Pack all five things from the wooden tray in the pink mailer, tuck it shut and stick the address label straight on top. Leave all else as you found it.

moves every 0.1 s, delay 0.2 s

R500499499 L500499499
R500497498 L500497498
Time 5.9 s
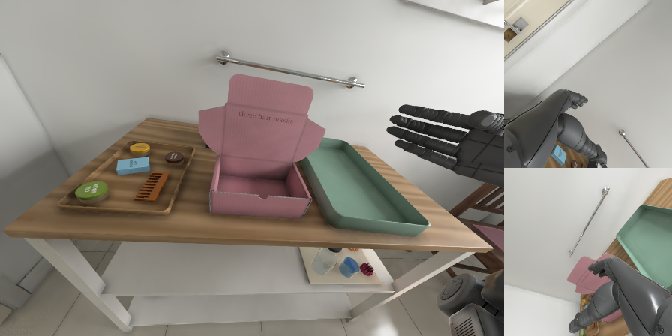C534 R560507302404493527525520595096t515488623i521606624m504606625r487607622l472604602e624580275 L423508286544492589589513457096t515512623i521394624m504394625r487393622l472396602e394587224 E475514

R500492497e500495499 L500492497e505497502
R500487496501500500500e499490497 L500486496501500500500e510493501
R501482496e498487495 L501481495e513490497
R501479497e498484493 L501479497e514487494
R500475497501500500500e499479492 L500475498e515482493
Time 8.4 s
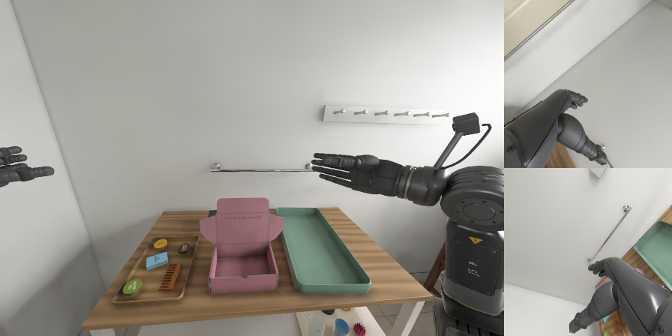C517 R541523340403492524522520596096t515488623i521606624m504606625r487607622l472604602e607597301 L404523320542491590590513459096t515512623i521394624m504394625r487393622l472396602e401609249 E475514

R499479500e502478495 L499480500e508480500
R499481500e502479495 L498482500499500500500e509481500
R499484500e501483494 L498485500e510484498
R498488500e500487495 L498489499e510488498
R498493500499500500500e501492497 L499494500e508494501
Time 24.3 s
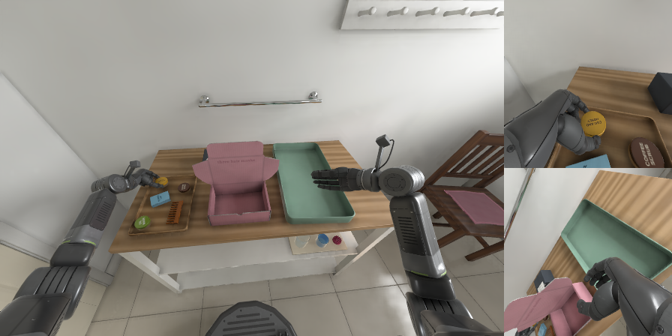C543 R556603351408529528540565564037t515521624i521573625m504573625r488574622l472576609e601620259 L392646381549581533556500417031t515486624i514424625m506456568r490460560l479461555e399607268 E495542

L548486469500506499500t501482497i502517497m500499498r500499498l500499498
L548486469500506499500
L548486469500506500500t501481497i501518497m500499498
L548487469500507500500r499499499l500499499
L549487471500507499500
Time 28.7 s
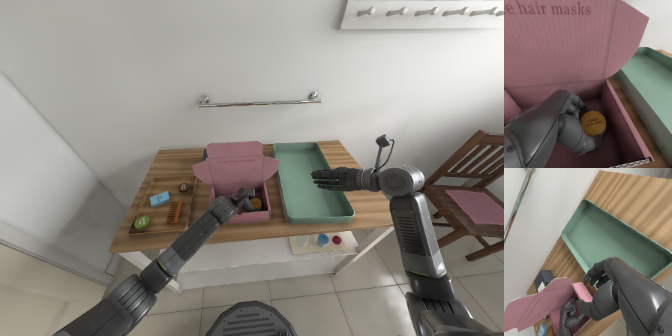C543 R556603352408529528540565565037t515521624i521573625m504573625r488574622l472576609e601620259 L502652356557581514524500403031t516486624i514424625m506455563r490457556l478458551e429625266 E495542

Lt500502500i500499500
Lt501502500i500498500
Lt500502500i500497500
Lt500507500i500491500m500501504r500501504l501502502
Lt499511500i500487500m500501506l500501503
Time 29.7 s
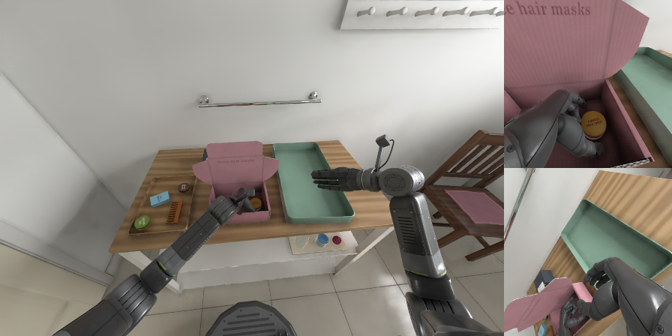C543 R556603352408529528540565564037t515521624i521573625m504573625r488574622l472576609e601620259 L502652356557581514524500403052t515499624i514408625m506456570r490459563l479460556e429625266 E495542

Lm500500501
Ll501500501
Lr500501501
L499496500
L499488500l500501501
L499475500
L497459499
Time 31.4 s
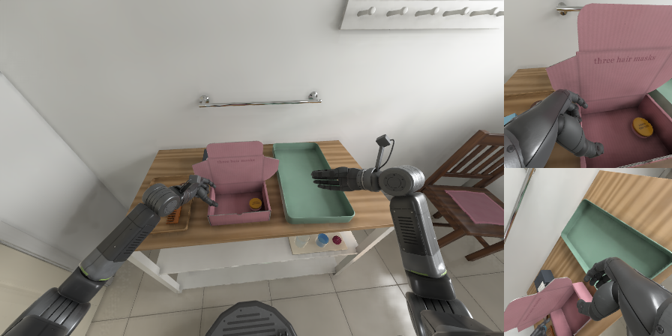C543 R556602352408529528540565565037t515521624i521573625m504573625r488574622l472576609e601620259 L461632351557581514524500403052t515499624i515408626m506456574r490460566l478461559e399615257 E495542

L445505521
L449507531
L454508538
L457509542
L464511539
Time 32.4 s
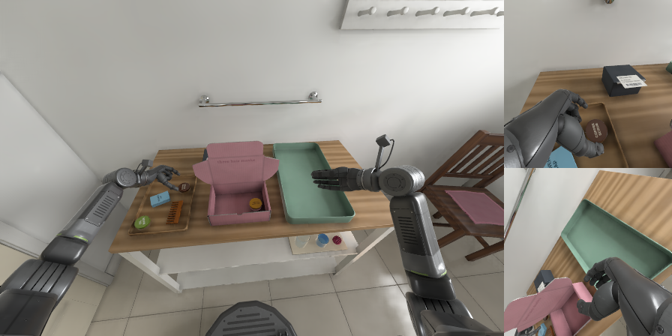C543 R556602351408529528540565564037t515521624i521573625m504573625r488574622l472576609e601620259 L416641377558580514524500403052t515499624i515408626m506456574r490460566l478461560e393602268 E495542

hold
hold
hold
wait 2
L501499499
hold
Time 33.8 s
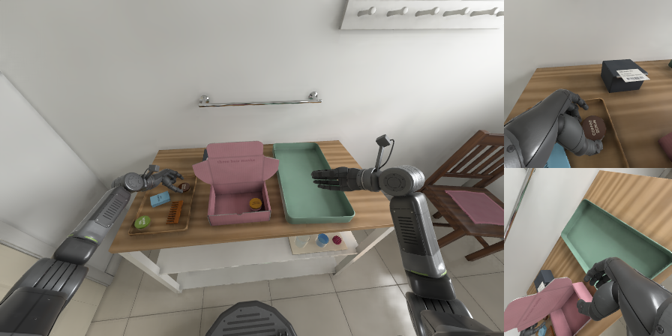C543 R556602351408529528540565564037t515521624i521573625m504573625r488574622l472576609e601620259 L419648378557581514524500403041t515492624i515415626m506456574r490460566l478461560e397604270 E495542

Lt500493499i500507499m500500499r500500498l501499499
Lt500492499i500508499m500500497r500500497l501500497
Lt501490499i501511499
Lt501488499i501512499m500500497r500500497l500500497
Lt501487498i502513498m500500497r500500497
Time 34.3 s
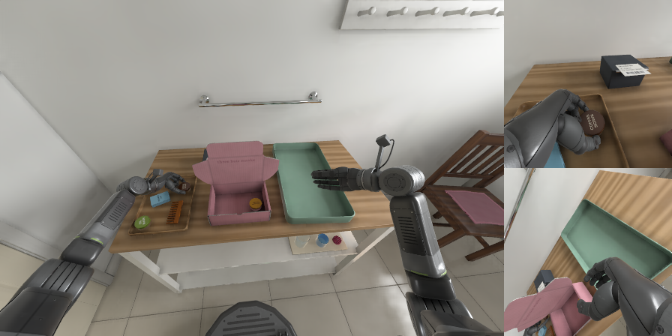C543 R556602351408529528540565564037t515521624i521573625m504573625r488574622l472576609e601620259 L420652378557581514524500403032t515485624i515421625m506456572r490460564l479461558e399606270 E495542

Lt500485498i501514498m500500497l501499498
L500498499t500484498i501516498m500500497r500499497l501499498
L500492499t500483497i501517497m500500497l501499498
L501484498t501482497i502518497m500500497r500499497l500500498
L507474490
L516468479m500499497r500499498l500499498
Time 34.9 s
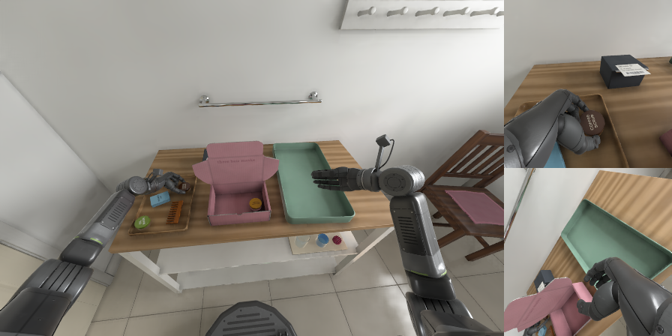C543 R556602351408529528540565564037t515521624i521573625m504573625r488574622l472576609e601620259 L420651378557581514524500403031t514485624i515422625m506456567r490460559l479460554e398606269 E495542

L524470468e478497473
L530476461
L535480458t502482497r499499499l500499499
L539480460
L543482467
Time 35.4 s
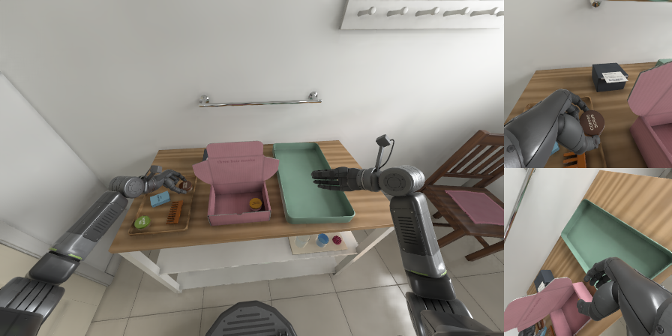C543 R556602351408529528540565565037t515521624i521573625m504573625r488574622l472576609e601620259 L429638366557581515524500403031t514485624i515422625m506455563r490459557l479459551e389604259 E495542

L549486475
L554491487
L557495496
L558497503
L557498506
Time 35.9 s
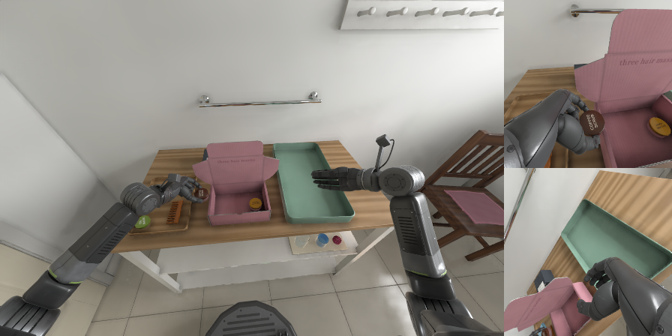C543 R556602352408529528540565565037t515521624i521573625m504573625r488574622l472576609e601620259 L450630351557581515524500403031t515485624i515422625m506455563r490458556l478458551e392610254 E495542

L554498507
L547499505e534508521
L535499503
L522499502
L510499501
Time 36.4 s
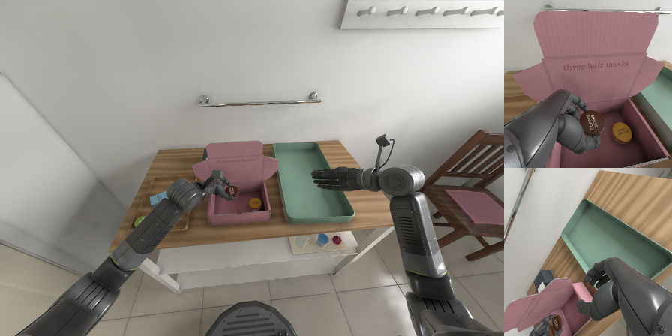C543 R556602351408529528540565564037t515521624i521573625m504573625r488574622l472576609e601620259 L482629354557581514524500403031t515485624i515422625m506455563r490458556l478458551e411618266 E495542

hold
hold
hold
hold
hold
L498500499
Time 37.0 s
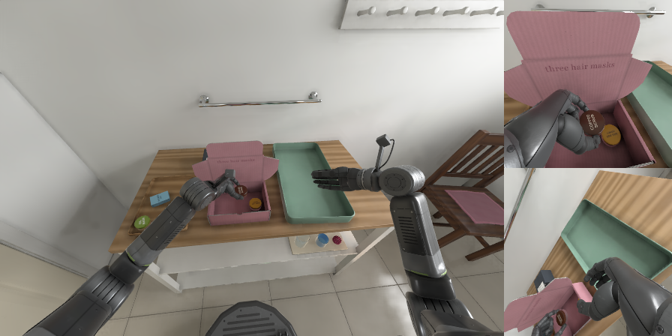C543 R556602351408529528540565565037t515521624i521573625m504573625r488574622l472576609e601620259 L488629354557581514524500403031t515485624i515422625m506455563r490458556l478458551e416619269 E495542

hold
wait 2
L499508500
L499518500
L499532499
L499538499
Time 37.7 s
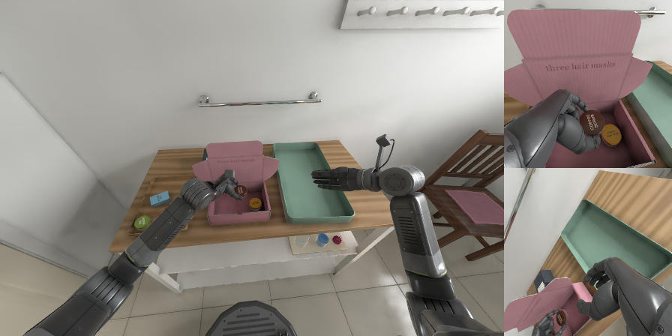C543 R556602351408529528540565564037t515521624i521573625m504573625r488574622l472576609e601620259 L488631354557581514524500403031t515485624i515422625m506455563r490458556l478458551e416619268 E495542

L499536499
L499528500
L499520500
L499514499e500501498
L499506499
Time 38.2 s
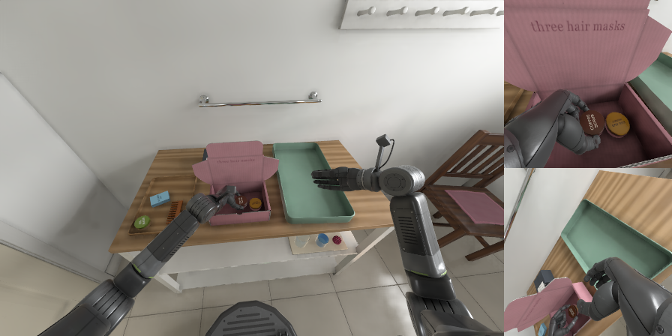C543 R556602351408529528540565564037t515521624i521573625m504573625r488574622l472576609e601620259 L488648354557581514524500403031t515485624i515422625m506455563r490458556l478458551e417623262 E495542

L499501500
hold
hold
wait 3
L500498500
hold
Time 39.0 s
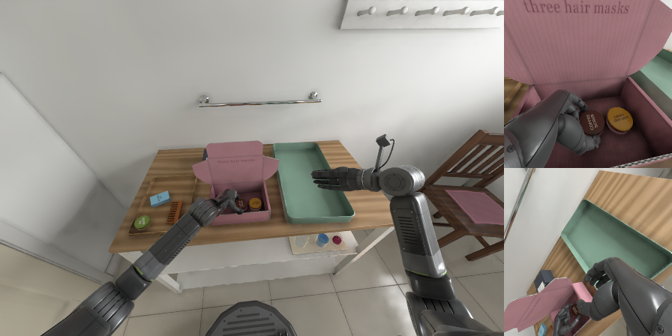C543 R556602351408529528540565564037t515521624i521573625m504573625r488574622l472576609e601620259 L488652354557581514524500403031t515485624i515422625m506455563r490458556l478458551e417623261 E495542

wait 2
Lt501491499i501509499
Lt499500500i500501500
Lt500501500i500499500
Lt500501500i500498500
Lt500502500i500498500
Lt500502500i500498500
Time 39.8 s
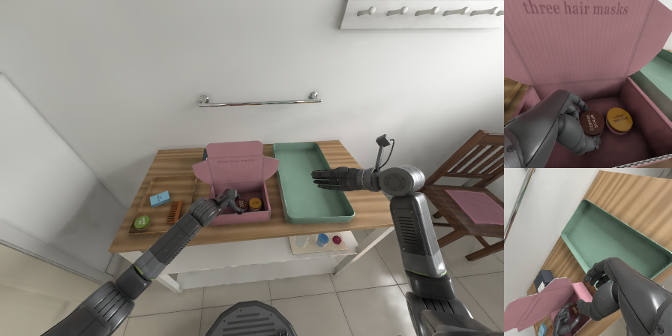C543 R556602351408529528540565564037t515521624i521573625m504573625r488574622l472576609e601620259 L488652354557581514524500403034t514486624i515421625m506455563r490458556l478458551e418623262 E495542

Lt500508500i500493500m500501504r500500503l500502503
Lt500509500i500491500m500501507r500501504l500501503
Lm500502507r501503505l501502506
Lt501504500m500500506r500501505l500500503
Lm500500504r500500504l500500503
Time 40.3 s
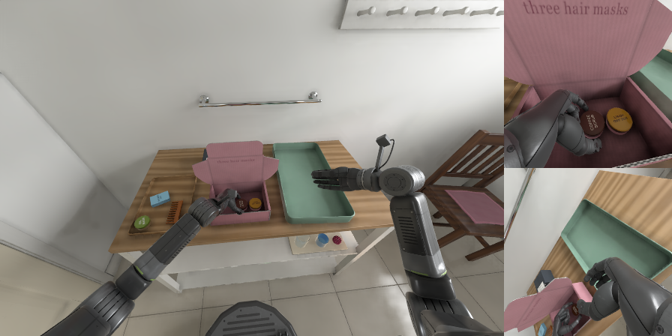C543 R556602351408529528540565565037t515521624i521573625m504573625r488574622l472576609e601620259 L488652354557581514524500403043t514493624i515413626m506456567r490458559l478459553e418623262 E495542

Lm500499503r500499503l500500502
Lr500500502
Lr500500502
Ll501500501
hold
L499495500l500501501
L499488500l500501501
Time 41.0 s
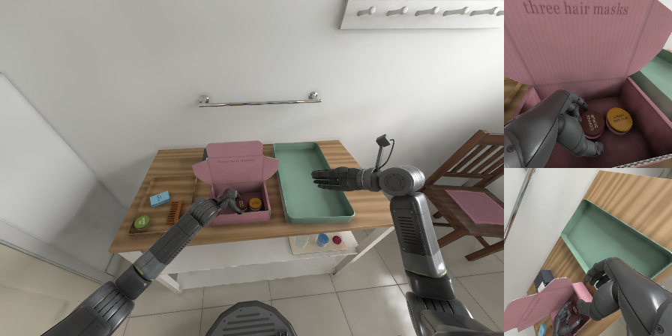C543 R556602351408529528540565564037t515521624i521573625m504573625r488574622l472576609e601620259 L488652354557581514524500403049t515497624i515410625m506456574r490460566l478460558e418623262 E495542

L499475500
L497461499
L486456498500499500500
L468463496500498500500
L452476493499497500500e464485490
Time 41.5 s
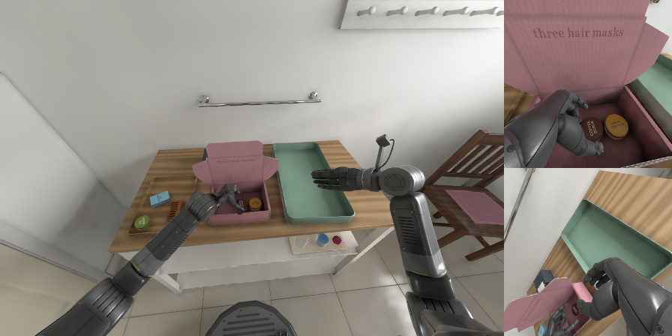C543 R556602351408529528540565564037t515521624i521573625m504573625r488574622l472576609e601620259 L488642354557581514524500403049t515497624i515410625m506456574r490460566l478461560e416622264 E495542

L443489492499497500500e459485481
L440498492500496500500e460485475
L440501493500496500500
L440500496500496500500
L440502499500496500500
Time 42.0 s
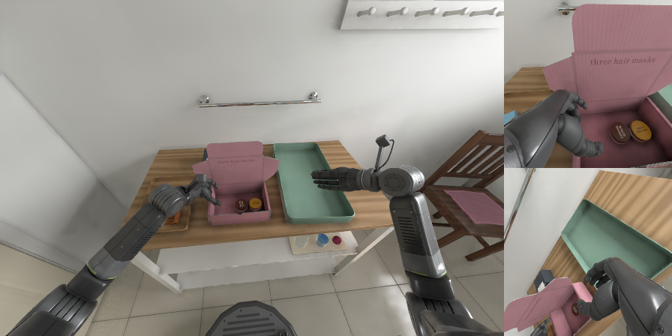C543 R556603352408529528540565565037t515521624i521573625m504573625r488574622l472576609e601620259 L464632351556581517530500405049t515497624i515410625m506456574r490460566l478461560e399615257 E495542

L440505503500495501500
L440506507500495501500
L441507510500494500500
L442507512500494500500
L443508514499494501500
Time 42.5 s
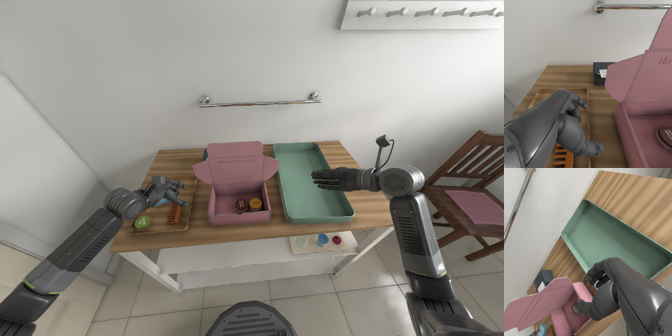C543 R556603352408529528540565565037t515521624i521573625m504573625r488574622l472576609e601620259 L432633352554581522537500407049t515497624i515410625m506456574r490460566l478461560e384605246 E495542

L443507515500494501500
L449510513500494501500
L459514511500495501500
L475516509500497500500
L491517506500498500500
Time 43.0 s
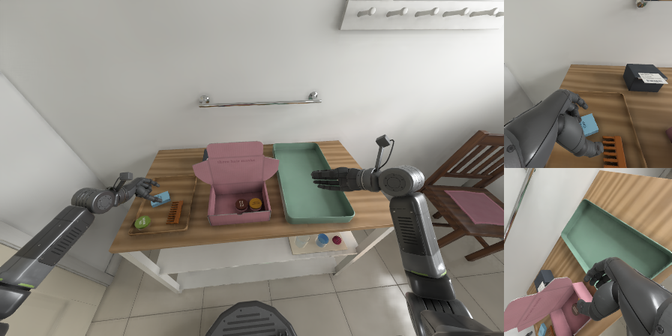C543 R556603352408529528540565565037t515521624i521573625m504573625r488574622l472576609e601620259 L404637358551582527546500411049t515497624i515410625m506456574r490460566l478461560e380599246 E495542

L502513502
L503506500
hold
hold
hold
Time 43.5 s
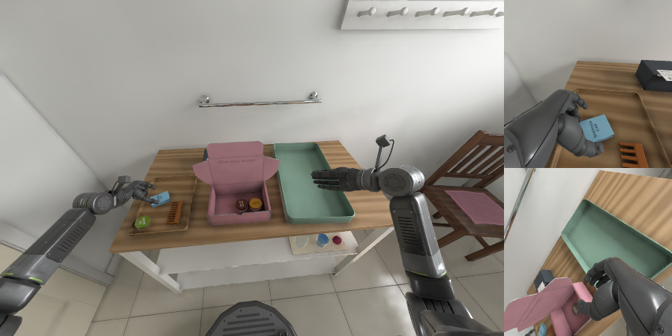C543 R556603352408529528540565564037t515521624i521573625m504573625r488574622l472576609e601620259 L395645362550582528550500413049t515497624i515410625m506456574r490460566l478461560e382601248 E495542

hold
hold
L501499500
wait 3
L503505501t500494500i500505500
L505512502t500489500i500511500
L505516502t500488500i500512500
L504514502t500489500i500512500
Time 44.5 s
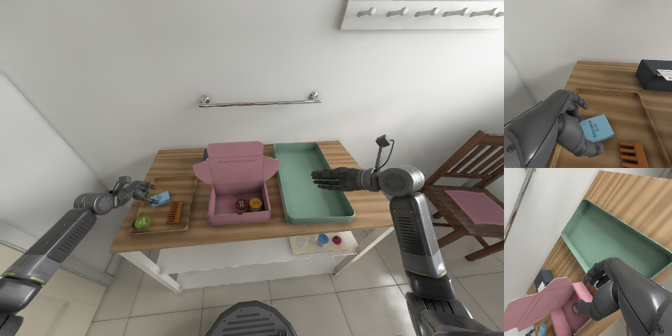C543 R556603352408529528540565565037t515521624i521573625m504573625r488574622l472576609e601620259 L396645362550582529550500413049t515497624i515410625m506456574r490460566l478461560e383602248 E495542

L503508501t499499500i500502500
Lt500494499i501506499m500500499r500500499l501500499
Lt500487498i501512498m500500497r500500497l501500497
Lt501483497i502516497
Lm500500497r500500497l501500497
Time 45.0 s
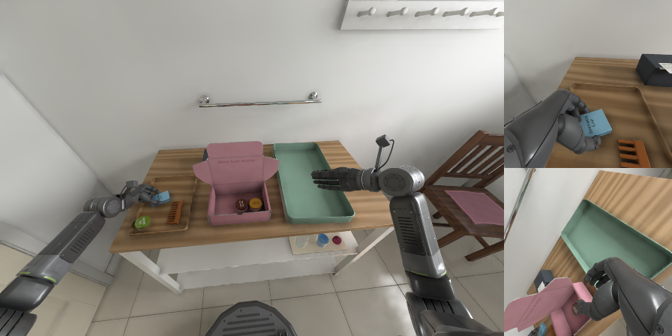C543 R556603352408529528540565565037t515521624i521573625m504573625r488574622l472576609e601620259 L398652363550582529550500413032t515486625i515423626m506456574r490460566l478461560e385605249 E495542

Lt501483497i502518496m500500497r500500497l501500497
Li501518497m500500497
L500498500m500500497r500500497l500500498
L500491500m500500497r500500497l500500498
L503483499e493492498
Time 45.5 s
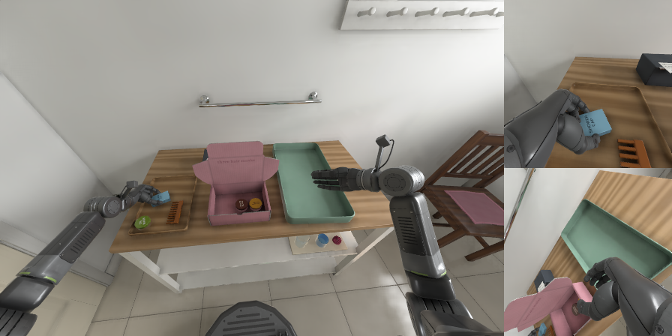C543 R556603352408529528540565565037t515521624i521573625m504573625r488574622l472576609e601620259 L398652363550582529550500413028t515483624i515425625m506456568r490460561l479461554e385605249 E495542

L516474495500503500500m500500497r500499498l500499498
L532469490500506500500
L545472486500508500500
L553479483500509500500m500499498r499499499l500499499
L557482482500510500500
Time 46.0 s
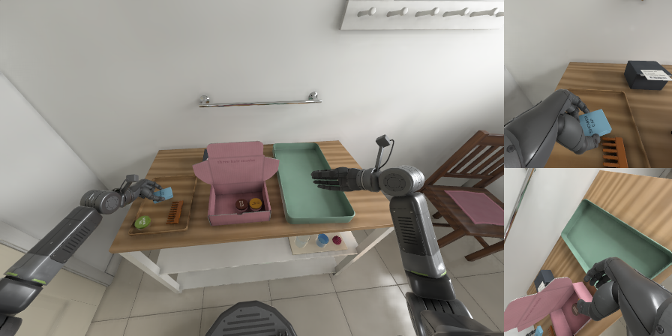C543 R556603352408529528540565565037t515521624i521573625m504573625r488574622l472576609e601620259 L407641360551582526545500411028t515483624i514425625m506456564r490459558l479460552e382601248 E495542

L558482483500510500500
L558484486500510500500t501483497r500499499l500499500
L559486490500509499500
L559490495500508499500
L560492499500508500500
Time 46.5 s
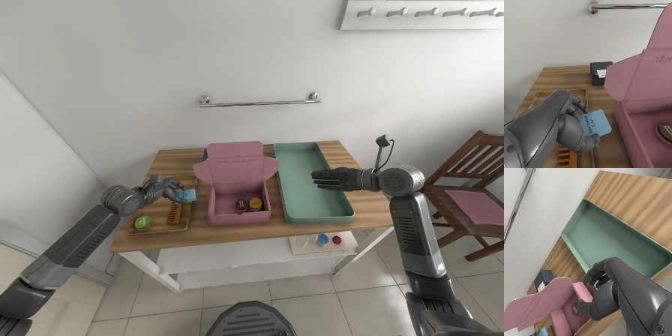C543 R556603352408529528540565565037t515521624i521573625m504573625r488574622l472576609e601620259 L434633352554582518531500405028t515483624i514425625m506455562r490458557l478459551e384604248 E495542

L562495503500508500500
L561498506500507500500
L559499507500506500500e534510530
L554499507500506500500
L539499505500504499500
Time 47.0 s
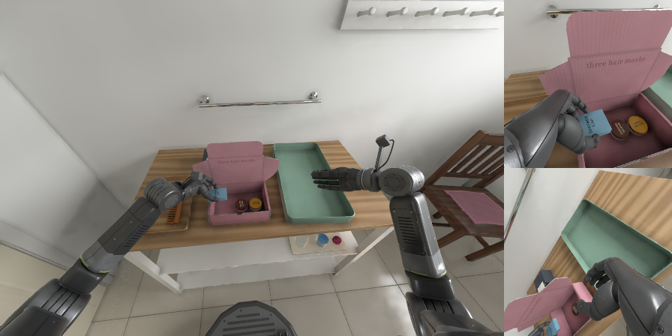C543 R556603352408529528540565564037t515521624i521573625m504573625r488574622l472576609e601620259 L470630352556582509516500401028t515483624i514425625m506455562r490458556l478458551e398612261 E495542

L526499503500503499500
R499499499 L511499501
hold
hold
hold
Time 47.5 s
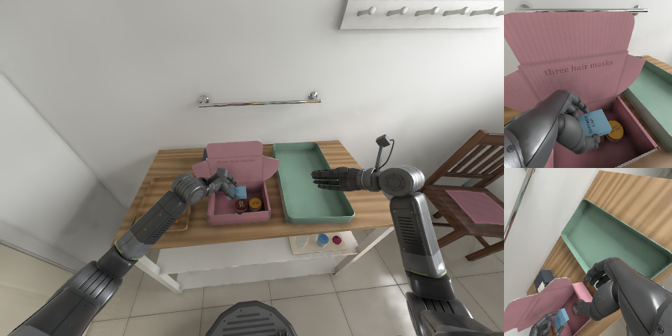C543 R556603351408529528540565564037t515521624i521573625m504573625r488574622l472576609e601620259 L485629354557582506510500401028t515483624i514425625m506455562r490458556l478458551e410614270 E495542

hold
hold
L498499499
hold
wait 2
L499506500
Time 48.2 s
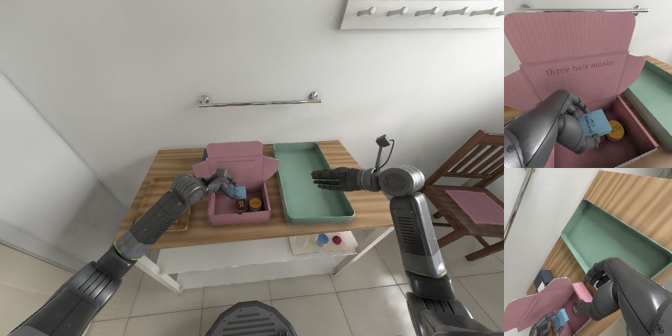C543 R556603351408529528540565564037t515521624i521573625m504573625r488574622l472576609e601620259 L485629354557582506510500401028t515483624i514425625m506455562r490458556l478458551e410614270 E495542

L499514500
L500524499
L500529499
L499527499
L499520500
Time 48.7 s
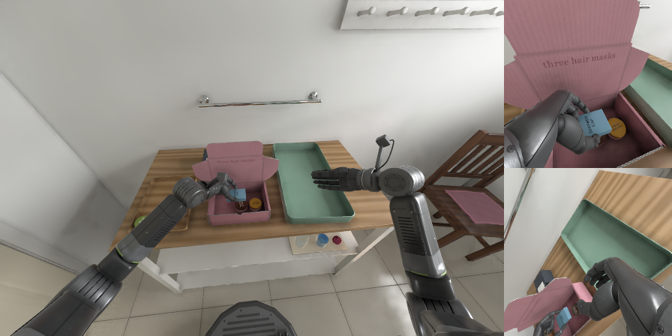C543 R556603351408529528540565564037t515521624i521573625m504573625r488574622l472576609e601620259 L485635354557582506510500401028t515483624i514425625m506455562r490458556l478458551e410616268 E495542

L499514500
L499510500
L499505499
hold
hold
